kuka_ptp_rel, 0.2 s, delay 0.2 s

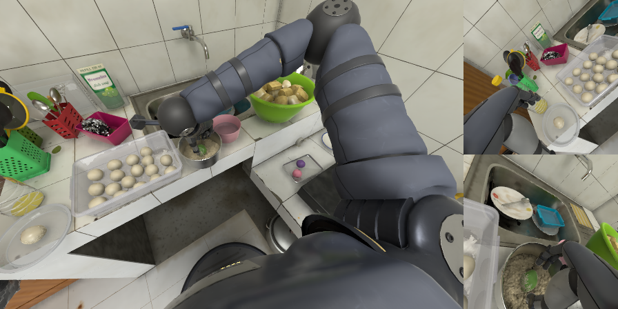R joints 113 21 -111 118 72 -90 121, 478 -72 253, -1 -4 -100, 91 -42 0, 49, tips 15 15 124, 24 79 126, 6 79 125, -10 40 66, -21 39 59. L joints 21 80 35 136 97 -110 43, 321 351 423, 0 0 -100, -100 0 0, 96, tips 15 12 123, 21 -106 124, 4 -106 125, -13 -107 122, -28 -104 102. Torso joints 512. Head -24 52. Camera 119 -31 637, 56 -25 -79, -41 -91 0

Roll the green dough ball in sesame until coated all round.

R: PTP_REL {A1 0.02, A2 2.62, A3 -0.16, A4 1.89, A5 -2.66, A6 3.92, A7 -6.86}
R: GRIP(48.4)
